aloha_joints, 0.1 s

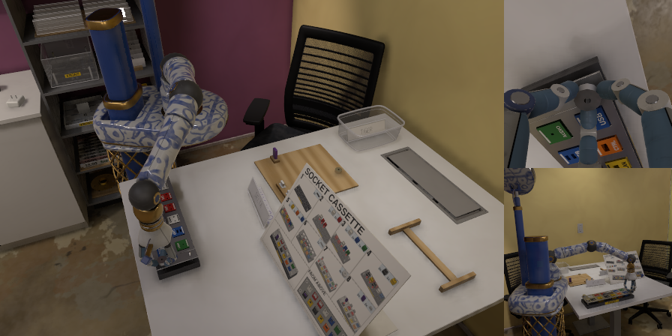R joints 64 75 -47 53 49 68 103, 143 -617 68, 0 0 -100, -91 42 0, 21, tips 0 -19 146, 16 9 146, -15 9 146. Torso joints 524. Base. Camera 489 -1253 962, -10 76 -64, 99 11 -2
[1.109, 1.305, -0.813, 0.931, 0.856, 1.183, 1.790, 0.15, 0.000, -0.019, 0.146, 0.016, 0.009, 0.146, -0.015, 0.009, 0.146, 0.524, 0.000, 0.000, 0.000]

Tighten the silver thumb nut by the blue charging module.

[1.090, 1.323, -0.867, 0.933, 0.911, 1.202, 2.254, 0.04, 0.000, -0.010, 0.143, 0.002, 0.002, 0.139, -0.003, 0.000, 0.139, 0.524, 0.000, 0.000, 0.000]
